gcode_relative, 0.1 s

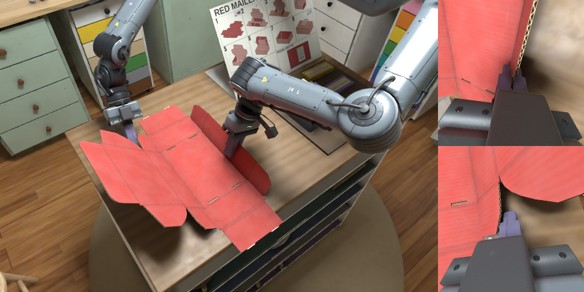R 615 -169 25, 14 66 -73, 99 -6 14, 0. L 400 19 31, 36 0 -93, -93 0 -36, 7. Base. Camera 780 481 787, -37 -51 -78, -81 59 0

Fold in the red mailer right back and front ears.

T1 G91 G1 X-12.2 Y-1.3 Z4.6 A-1.7 B-0.5 C-0.2 S1.0
T2 G91 G1 X0.0 Y0.0 Z0.0 A0.0 B0.0 C0.0 S0.0
